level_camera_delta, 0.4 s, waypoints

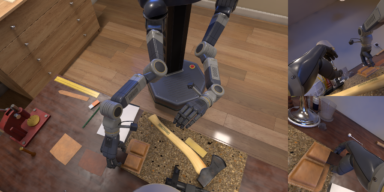R -167 837 208, 19 98 -9, -39 0 -92, 47, tips 15 19 124, 24 76 125, 6 87 125, -10 40 65, -21 39 59. L 84 730 312, -67 38 -64, 27 93 26, 46, tips 15 -16 124, 21 -77 125, 4 -77 126, -12 -78 122, -28 -80 109. Camera 1633, -7 85 52, 100 8 0

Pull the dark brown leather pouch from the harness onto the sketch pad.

R502485502500500500478t501511498i499492499m500490500r500500496l500500497 L500500500500500500499t500500500i500500500r500500500l500500500
